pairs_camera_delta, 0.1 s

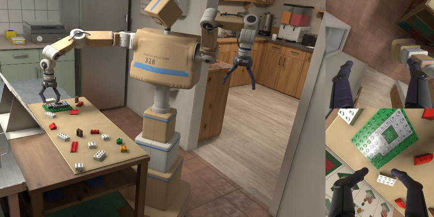R -686 -43 1892, -9 92 38, 99 13 -8, 54, tips 0 -35 146, 0 35 146. L 376 -120 1536, -9 92 39, -93 -22 30, 126, tips 0 75 146, 0 -74 147. Base. Camera 831, 9 -92 -38

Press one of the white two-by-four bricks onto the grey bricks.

R: position x=+8 y=+3 z=-17 rotation rx=+1.7 ry=-17.4 rz=-7.4 grip=+1 thumb thumb_x=+0 thumb_y=+0 thumb_z=+0 index index_x=+0 index_y=+0 index_z=+0 | L: position x=+0 y=+0 z=+0 rotation rx=+0.0 ry=+0.0 rz=+0.0 | base forward=+0 left=+0 turn_left=+0.0
